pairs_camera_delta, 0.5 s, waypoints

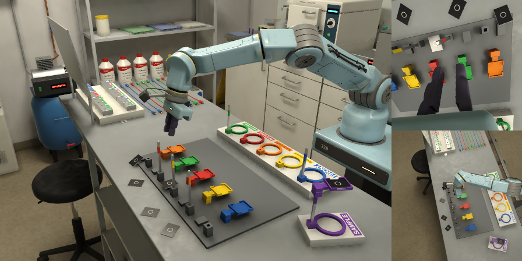R -83 -6 1030, -26 93 28, -50 -37 78, 20. Base. Camera 612, -1 -90 -44

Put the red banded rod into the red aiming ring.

position x=-30 y=+16 z=-30 rotation rx=+0.2 ry=-0.2 rz=+0.4 | base forward=+0 left=-1 turn_left=+0.0
